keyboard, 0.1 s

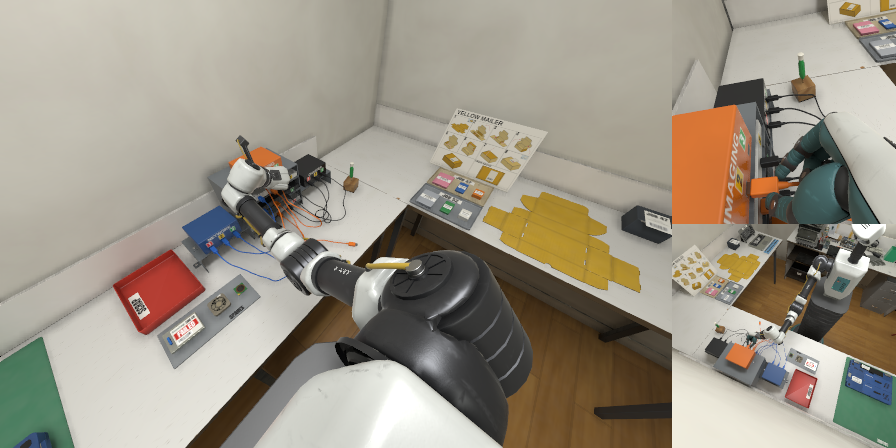R -227 504 667, -38 73 57, 88 10 47, 6, tips 14 31 125, 15 60 126, 6 44 70, -10 41 62, -22 40 56. Base. Head -50 48. Camera 748, 0 75 67, 100 0 0

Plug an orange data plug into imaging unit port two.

> x6
